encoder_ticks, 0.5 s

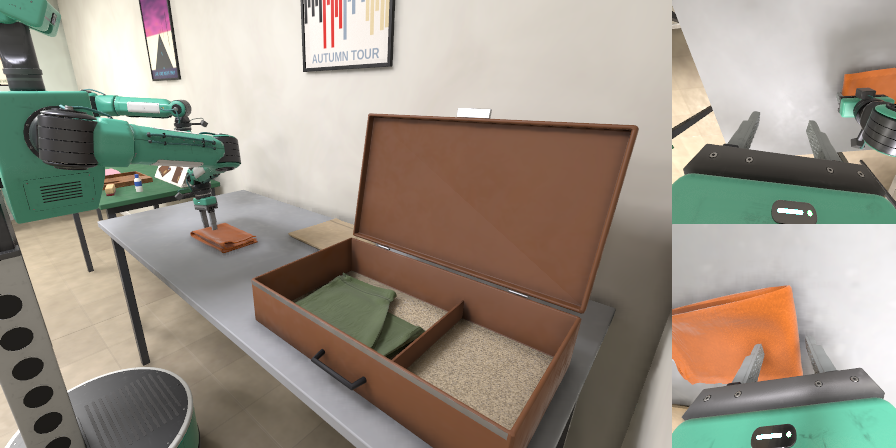R joints 79 -6 -110 73 -97 79 -98, 528 115 829, 0 -18 -98, -1 98 -18, 62. L joints 104 59 -104 104 -83 87 29, 574 340 1071, 0 0 -100, -26 -96 0, 70. Torso joints 689. Base. Camera -85 -1227 1345, 66 66 -35, 71 -71 -1
2949,1979,800,2883,942,2952,934,62,3234,2715,869,3230,1098,3034,2378,70,689,0,0,2048

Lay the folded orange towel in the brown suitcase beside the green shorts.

2938,1978,792,2873,934,2941,931,62,3234,2714,869,3228,1099,3034,2376,70,689,0,0,2048
